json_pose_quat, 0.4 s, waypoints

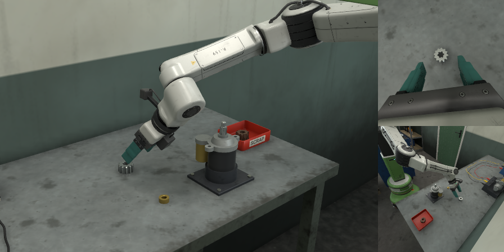R 919 302 71, 60 22 -77, 35 -94 0, 70. Camera -6 840 606, 73 -55 -40, -60 -80 2
{"arm": {"position": [0.919, 0.302, 0.071], "rotation": [0.059, -0.926, -0.167, -0.334], "gripper": 0.070}}

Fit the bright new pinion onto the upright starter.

{"arm": {"position": [0.958, 0.317, 0.046], "rotation": [0.060, -0.925, -0.171, -0.334], "gripper": 0.051}}
